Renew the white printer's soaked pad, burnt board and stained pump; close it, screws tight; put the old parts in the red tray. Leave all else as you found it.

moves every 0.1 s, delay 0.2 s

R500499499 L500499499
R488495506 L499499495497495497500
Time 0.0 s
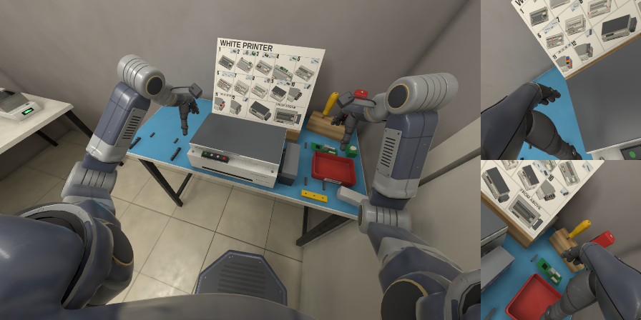C553 R581594345500600500515500599096t515488623i521606624m504606625r487607622l472604602e590607279 L455595364500600500485500401096t515512623i521394624m504394625r487393622l472396602e404593299

R470488516 L498500489491486493500
R458483522 L497500486487481491500e501494505
R455482524 L496500485486480490500e493487502
R454483523 L496500484487479490500e488484498
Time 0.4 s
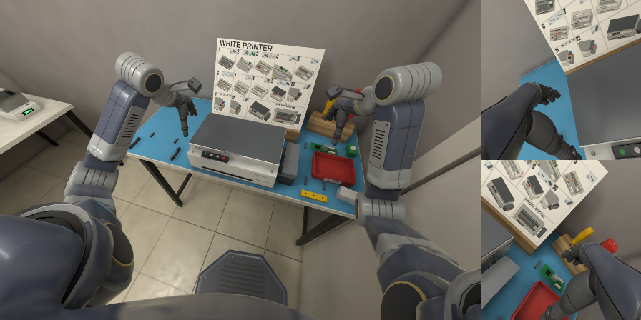C553 R572590350500600500515500599096t515488623i521606624m504606625r487607622l472604602e588604284 L455595360508599491498491400096t515512623i521394624m504394625r487393622l472396602e404593300

R453485521 L496500483487479491500e487483497
R452489518 L496500483486480490500e486483495
R451492515 L496500484486480490500e486486493
R450496511 L496500484487480490500e487487492
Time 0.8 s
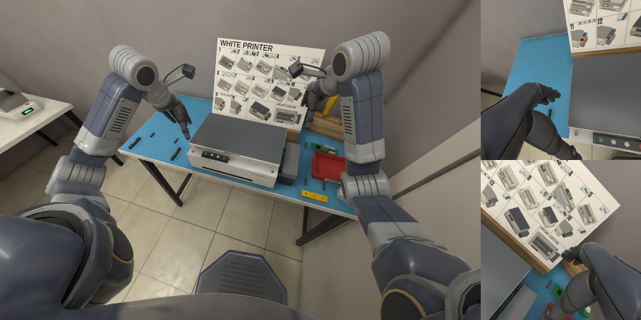C553 R552584360500600499515501599096t515488623i521606624m504606625r487607622l472604602e579594295 L454596353527593477526470408096t515512623i521394624m504394625r487393622l472396602e400586299

R448500508 L497500483487480490500e487489490
R448501505 L497500483486480490500e486488488
R448502503 L497500483486480490500e485487486
R456502502499504503500 L497501482487480490500e484487483
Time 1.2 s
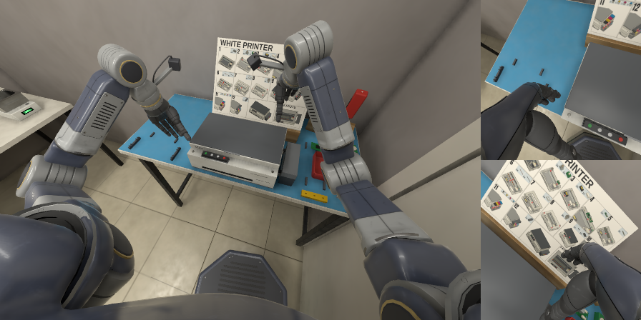C553 R529583365500600499515501599096t515488623i521606624m504606625r487607622l472604602e566588302 L453596346549582471545447428096t515512623i521394624m504394625r487393622l472396602e394581295

R467500501495511507500 L497501482487480491500e484488481
R479498500492516511500 L497501482487479491500e485489479
R486499500491520514500 L498501482486479490500e485488477
R489499500490522515500 L498501481486480490500e486487476
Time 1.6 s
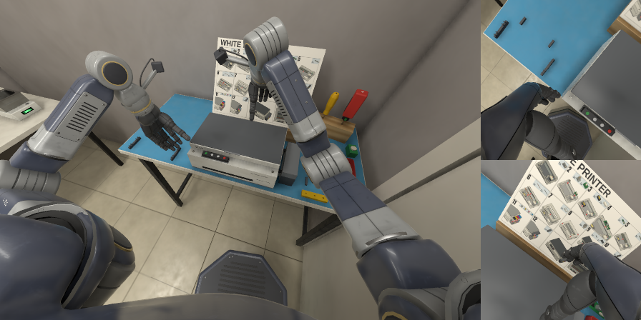C553 R511583366493600495526507596096t515488623i521606624m504606625r487607622l472604602e553584305 L453596339569567474554428457096t515512623i521394624m504394625r487393622l472396602e387575287

R489499499490522514500 L498501481487481490500e486487473
R489499499490521514500 L498500486491486493500e490490479
R490498498490521514500 L499499493496493497500e497496492
R491498498489522515500e492491501 Le501499500
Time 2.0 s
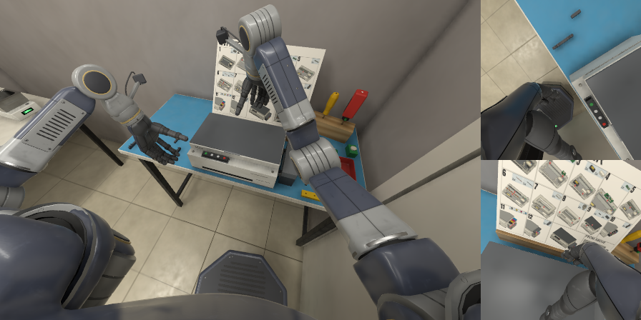C553 R505583366469594486551529581096t515488623i521606624m504606625r487607622l472604602e544579306 L452596331585551486550414489096t515512623i521394624m504394625r487393622l472396602e380570276

R491499498489522515500e501491502
R491499497490522514500e508492503 L501499499500501500500
R492499495490522514500e510495503 L501499499
R493498494490522514500e511498502
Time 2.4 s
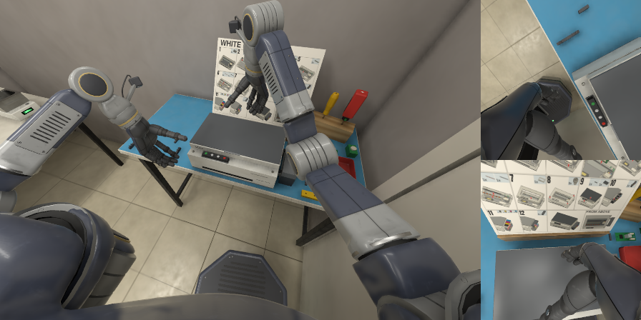C553 R499582366444582486565554554096t515488623i521606624m504606625r487607622l472604602e541576306 L452596331586550487549413493096t515512623i521394624m504394625r487393622l472396602e379569273

R494498493489521514500e511502500
R495499492489521515500e509506500
R496500491489522515500e508512498
R496500486490520513500e510515497
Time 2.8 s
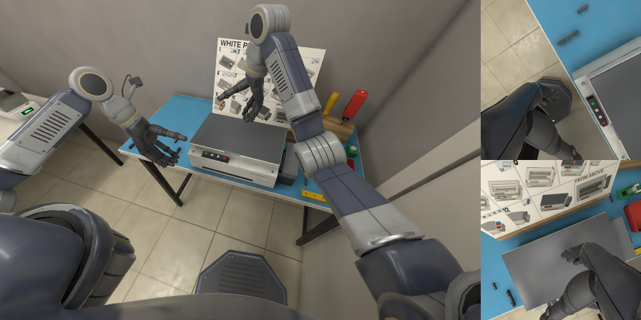C553 R494581364425566497564574522096t515488623i521606624m504606625r487607622l472604602e546575307 L452596331586550487549413492096t515512623i521394624m504394625r487393622l472396602e379569274

R495499480492517511500e512517496
R498498469495512508500e523516496
R504498456e537511496
R510500448e542508494
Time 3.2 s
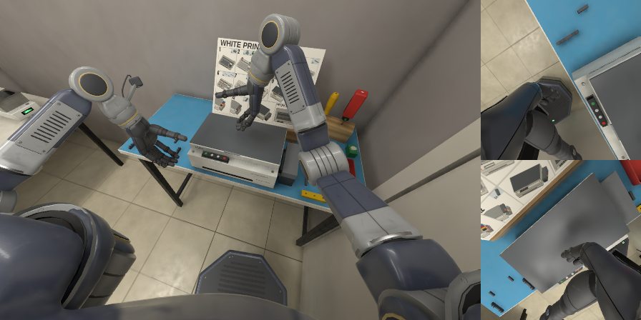C553 R492581358415551512551586495096t515488623i521606624m504606625r487607622l472604602e550582305 L452596331586550487549413492096t515512623i521394624m504394625r487393622l472396602e379569274

R514501446e539505493
R511501460e527503494
R505501482e511500498
R501500496
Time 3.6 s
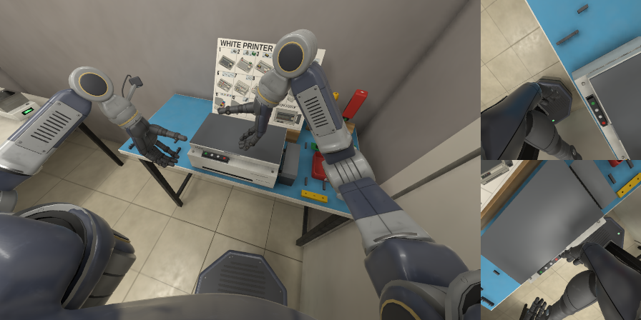C553 R495581337414550514549587493096t515488623i521606624m504606625r487607622l472604602e567586303 L452596331586550487549413492096t515512623i521394624m504394625r487393622l472396602e379569274

hold
hold
hold
R502499498 L501499498
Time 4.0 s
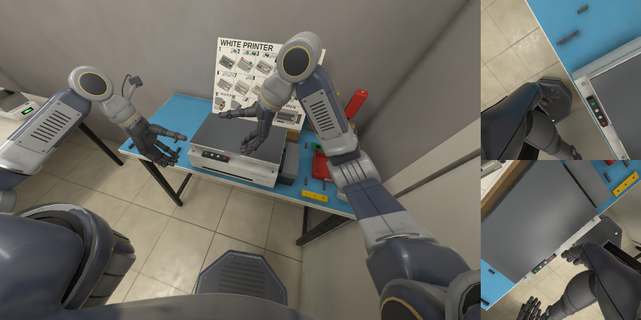C553 R496581335414550513549587493096t515488623i521606624m504606625r487607622l472604602e570586302 L452596331586550487549413493096t515512623i521394624m504394625r487393622l472396602e379569274

R502499497 L502499497
hold
R501499498
hold
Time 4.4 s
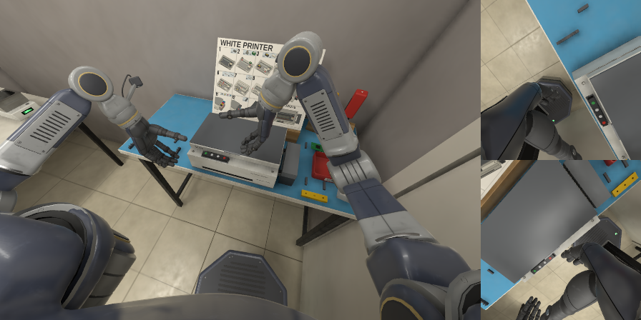C553 R496581334414550513549587493096t515488623i521606624m504606625r487607622l472604602e570586302 L452596331586550487549413492096t515512623i521394624m504394625r487393622l472396602e379569274

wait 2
Lt514491502i501494498m500497500
Lt545464498i502482491m500486497r499494498l499499499
Lt560434481i504473484m500477494r498484493l497496498
Lt543413461i505469477m500465485r496469482l493489492
Lt504416453i504480483m500470483r496475485l489481483
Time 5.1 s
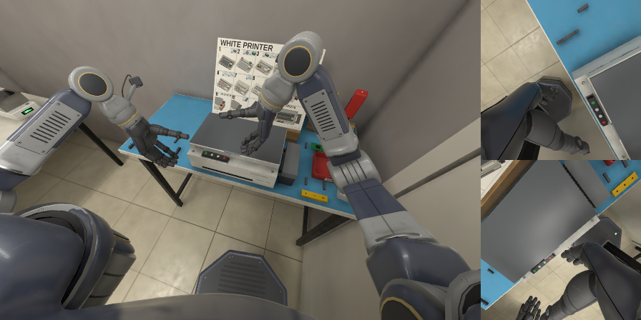C553 R496580334414550513549587493096t515488623i521606624m504606625r487607622l472604602e570586302 L452596331586550487549413492094t544494625i522385620m504386624r487390621l472396602e379569274

Lt481444467i502490490r497479484l491487487
Lt478473485i500496495m501489489r498490490l495493492
Lt487491497i500496495l498497496
R501499499 L501498499t494497499
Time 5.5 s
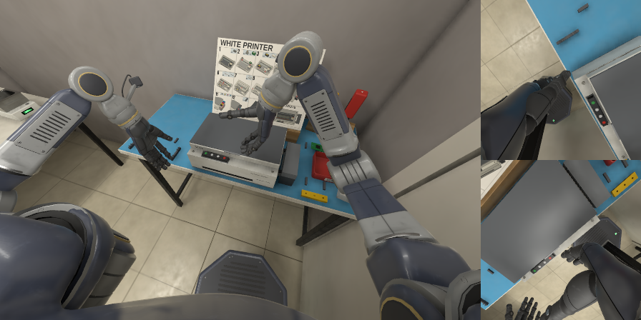C553 R496580334414550513549587493096t515488623i521606624m504606625r487607622l472604602e570586302 L452596331586550487549413493030t565401576i526362603m504352607r483359602l462381590e379569274

R501495499e501494500 L501495499r500499499e500494501
R501487499e501486500 L501488499t500500499e500487501
R501480498500500500500e500480500 L500480498t499499500l499496495e500481501
R501475498e499476501 L501474498e500478502
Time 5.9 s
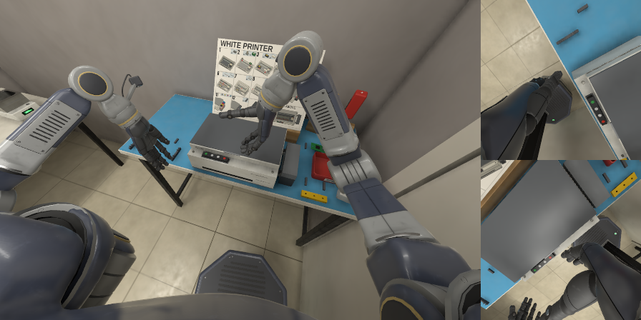C553 R496580334414550513549587493096t515488623i521606624m504606625r487607622l472604602e570587302 L452596331586550487549413493028t556396575i526361602m505347602r482355597l461381590e379569274

R501474499e499475502 L501473498e501477502
R501477499e499478501 L501477499e501478502
R501479499e499480500 L501479500e501480502
R501483499e501482499 L501483499e501482501
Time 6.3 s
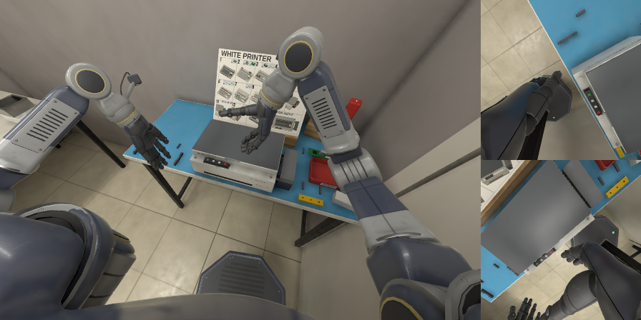C553 R496579334414550513549587493096t515488623i521606624m504606625r487607622l472604602e570586303 L452594330586550487549413492027t556396575i526361602m505347602r482355597l461379588e379569274

R501491498e502489498 L501491498e500488500
hold
hold
hold
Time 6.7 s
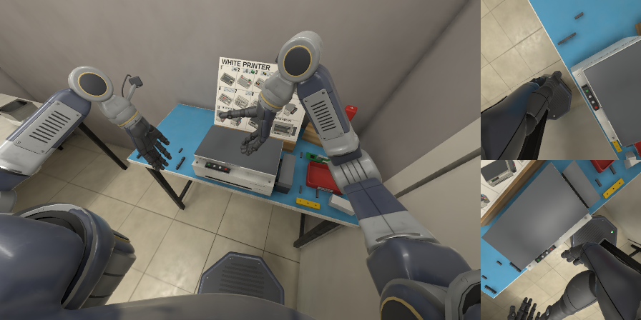C553 R496581334414550513549587493096t515488623i521606624m504606625r487607622l472604602e570586302 L452596330586550487549413492027t555396575i526361602m505347602r482355597l461379588e379569274

hold
hold
B502503499
R501499499 B506511496
B512522492
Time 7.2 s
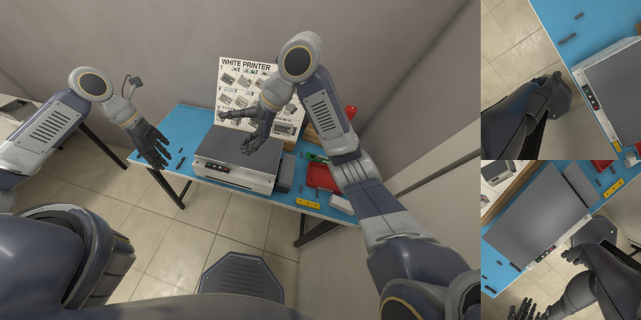C553 R496580334414550513549587493096t515488623i521606624m504606625r487607622l472604602e570586302 L452596330586550487549413493027t555396575i526361602m505347602r482355597l461379588e379569273

L497501502 B518531489
B524539486
B528546484
B530551482
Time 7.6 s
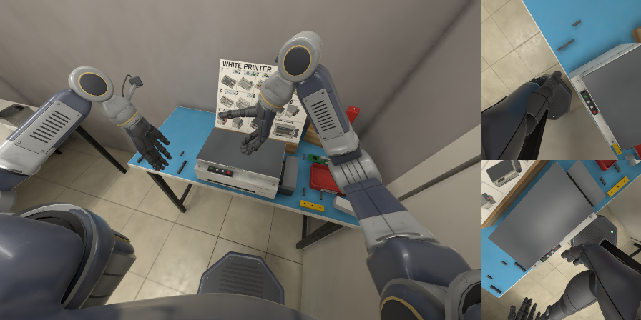C553 R496580335414550513549587493096t515488623i521606624m504606625r487607622l472604602e569586303 L452595331586550487550414492027t555396575i526361602m505347602r482355597l461379588e378569275

B532554481
B533555480
B533555480
B531553481
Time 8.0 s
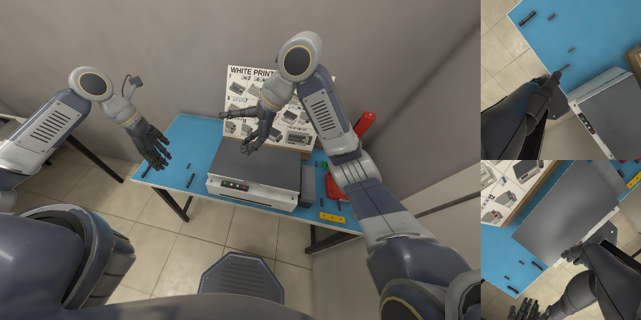C553 R496580334414550513549587493096t515488623i521606624m504606625r487607622l472604602e570586302 L452596331586550487549413492027t555396575i526361602m505347602r482355597l461379588e379569274

B528548483
B525542485
B521535488
B515526491
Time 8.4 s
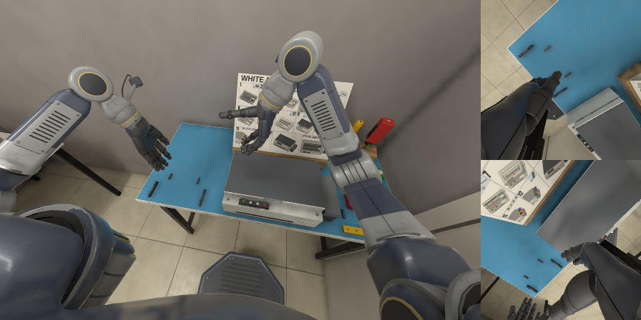C553 R496581334414550513550586493096t515488623i521606624m504606625r487607622l472604602e571586301 L452596330586550487549413493027t555396575i526361602m505347602r482355597l461379588e380569273

B509516494
hold
hold
hold
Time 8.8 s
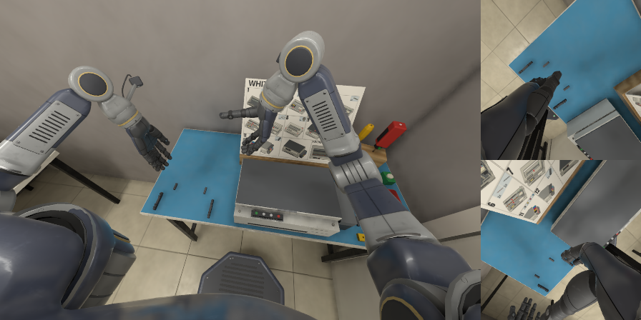C553 R497581333414550513550586492096t515488623i521606624m504606625r487607622l472604602e572586301 L453596330586550487549413493027t555396575i526361602m505347602r482355597l461379588e380568272

hold
hold
hold
hold
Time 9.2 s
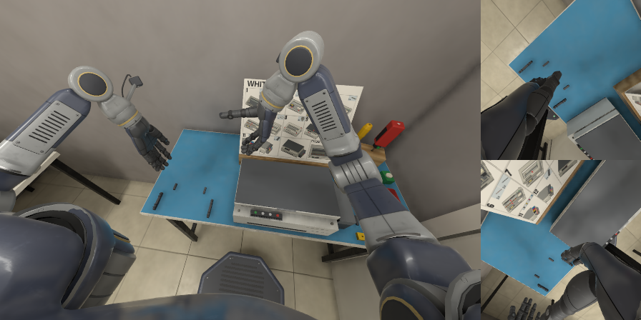C553 R496580334414550513549587493096t515488623i521606624m504606625r487607622l472604602e570586303 L452595331586550487549413492027t555396575i526361602m505347602r482355597l461379588e378569274

hold
hold
hold
hold
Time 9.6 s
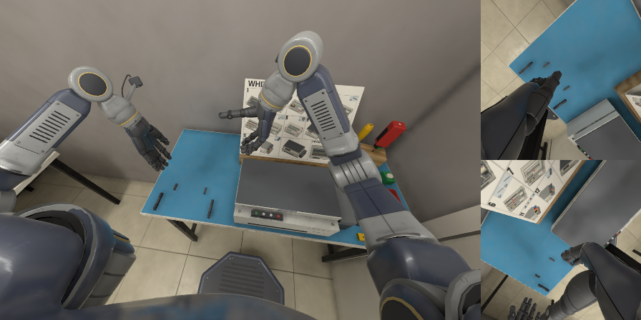C553 R496580334414550513549587493096t515488623i521606624m504606625r487607622l472604602e570586302 L452596330586550487549413493027t555396575i526361602m505347602r482355597l461379588e379569273

Rt517509502i501507497m500503500r500501500
Rt548539497i502520490m500516497r499508497l499502499
Rt560569479i504529482m500529491r498521491l496506496
Rt540589459i505532475m500538481r496526486l492512490
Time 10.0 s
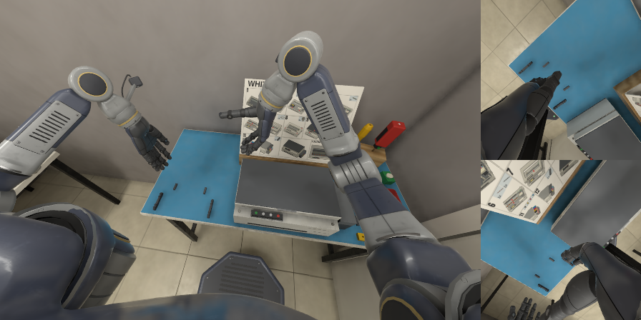C553 R496580334414550513549587493096t518489624i521607624m504607625r487607622l472604602e570586302 L452596331586550487549413492027t555396575i526361602m505347602r482355597l461379588e379569273

Rt501581455i504521481m500530481r496527481l490514487
Rt482552469i502510489m501516488r497517486l492513487
Rt480525485m501508493r499510491l495509490
Rt489509496i500503496r499505495
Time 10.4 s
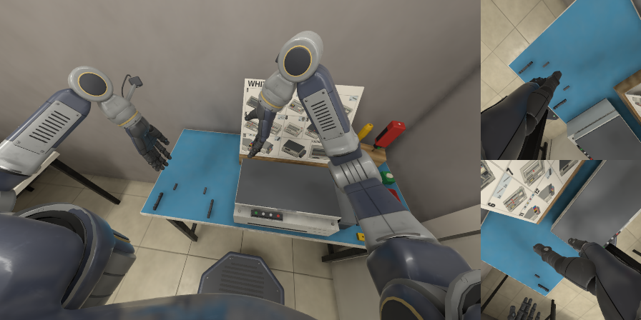C553 R496580334414550513549587493050t578578589i526639603m504646609r484634608l465613596e570586302 L452596331586550487549413492027t555396575i526361602m505347602r482355597l461379588e379569273

R504500498t493504498m500502498 L504500498
R522504493t496502500l499503496e522505492 L522501496
R542509488t498501500e541507484 L542501494
R553511486e553504476 L551501493
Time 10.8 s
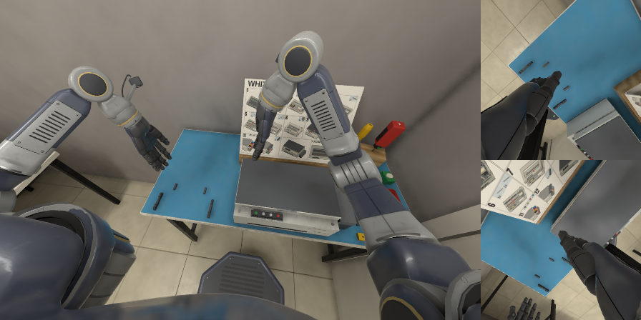C553 R497580334414550513550587493029t558603575i526640601m505654602r482644598l461620589e571586302 L453596330586550487549413492027t555396575i526361602m505347602r482355597l461379588e379569274

R554511486m500501499e555498471 L552501493
R551511486e554494466 L550502493
R549511486e552492461 L548502493
R550511486m500501499e549489456 L549502493
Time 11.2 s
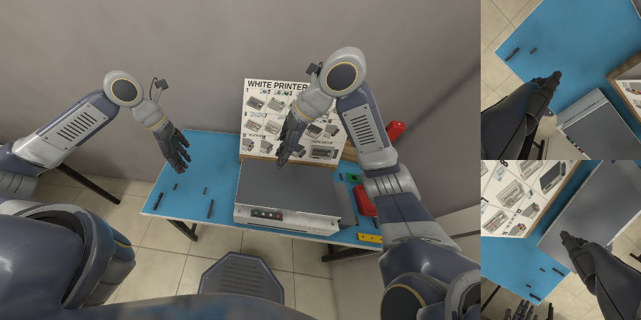C553 R517585329414550514549587493028t556604575i526640601m505654602r482645598l461620589e592588292 L472597328586550487550413492027t555396575i526361602m505347602r482355597l461379588e384567285

R551511486e544486452 L549502493
R551511486e538485449 L550502493
R551511486e532481448 L546502493
R550511487e527478448 L528501495
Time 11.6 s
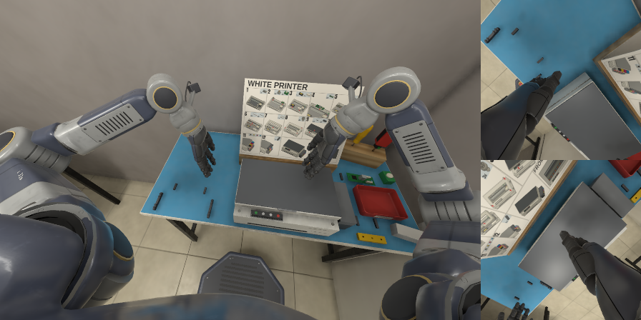C553 R539590323414550513549587493029t556604574i526640601m505655601r482645598l461620589e613583272 L494598325586550487550413492027t555396575i526361602m505347602r482355597l461379588e395565301

R550511487e520480450
R549511486e511490458
R545510487e506495465
R527506492e503495481
